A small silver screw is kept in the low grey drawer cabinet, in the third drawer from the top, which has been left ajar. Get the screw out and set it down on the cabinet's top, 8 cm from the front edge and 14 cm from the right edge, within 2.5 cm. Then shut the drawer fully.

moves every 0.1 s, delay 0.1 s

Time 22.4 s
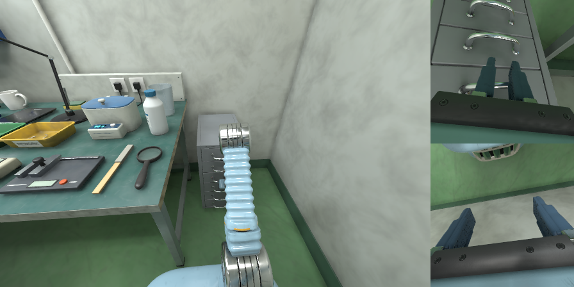C535 R587559241500600500492500600094e551537180 L511688398475582551403482481024e517563345

hold
hold
L500497489497501500540
L501494476494501500540
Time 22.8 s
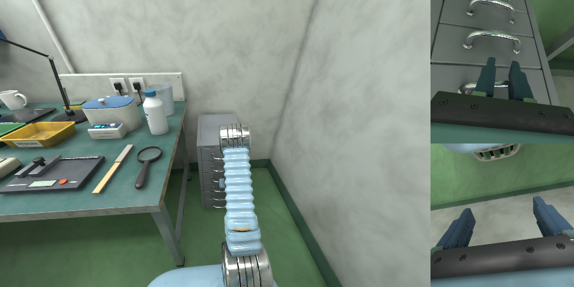C535 R587559241500600500492500600094e551537180 L511688398475582551403482481026e517563345

L502484465490500499540
L501475463487500499540
L501468468487500499533
L502467474489500499500
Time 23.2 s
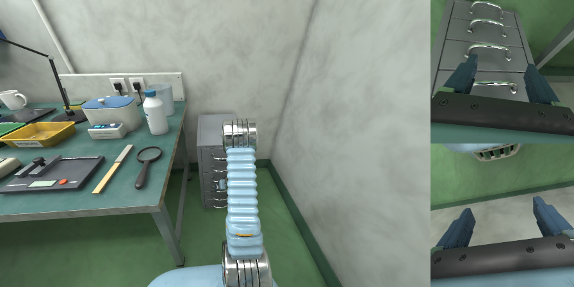C535 R587559241500600500492500600094e551537180 L511681385476589539403481484083e519555337

L502472481491500499500
L501479486493500499500
L500488491
L500494496
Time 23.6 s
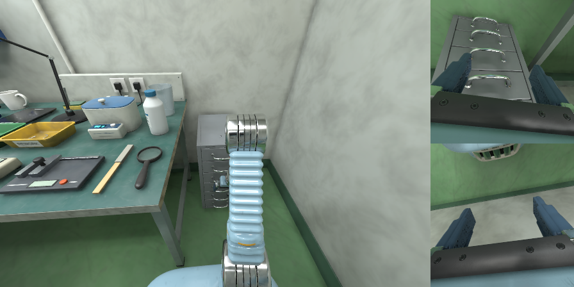C535 R587559241500600500492500600094e551537181 L512671379477593530403480486094e520546325

hold
hold
hold
hold
